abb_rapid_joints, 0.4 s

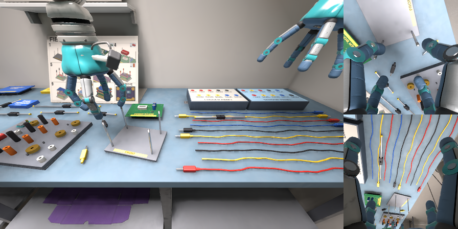R joints 80 72 -74 98 -73 81 75, 467 -302 206, -4 18 -98, -83 54 13, 126, tips 0 -73 123, 72 0 123, 0 72 123, -72 0 123. L joints 85 52 -86 111 -90 76 -90, 413 170 126, 0 0 -100, -97 -24 0, 72, tips 0 47 123, 37 0 123, 0 -38 123, -39 0 124. Torso joints 503. Base. Head 0 34. Camera 165 0 264, 82 0 -57, 0 -100 0
T_ROB_R: MoveAbsJ [80.4,72.4,-74.3,98.3,-72.8,80.8,75.2], vmax, fine, tool0;
T_ROB_R: g_MoveTo 126.1;
T_ROB_R: Set_thumb [0.0,-72.6,123.2];
T_ROB_R: Set_index [72.4,0.0,123.3];
T_ROB_R: Set_middle [0.0,72.4,123.3];
T_ROB_R: Set_ring [-72.4,0.0,123.3];
T_ROB_L: MoveAbsJ [85.3,52.3,-86.2,111.0,-89.5,75.8,-90.4], vmax, fine, tool0;
T_ROB_L: g_MoveTo 71.5;
T_ROB_L: Set_thumb [0.0,46.8,123.4];
T_ROB_L: Set_index [37.4,0.0,123.5];
T_ROB_L: Set_middle [0.0,-38.1,123.4];
T_ROB_L: Set_ring [-39.3,0.0,123.5];
Set_torso [502.7];
Set_base [0.0,0.0,0.0];
Set_head [0.1,34.4];

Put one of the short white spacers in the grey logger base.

T_ROB_R: Set_index [72.3,0.0,123.3];
T_ROB_R: Set_ring [-72.3,0.0,123.3];
T_ROB_L: MoveAbsJ [83.8,57.4,-86.1,112.0,-89.3,75.4,-82.6], vmax, fine, tool0;
T_ROB_L: g_MoveTo 37.5;
T_ROB_L: Set_thumb [0.0,29.4,123.4];
T_ROB_L: Set_index [17.7,0.0,123.5];
T_ROB_L: Set_middle [0.0,-18.4,123.4];
T_ROB_L: Set_ring [-19.4,0.0,123.5];
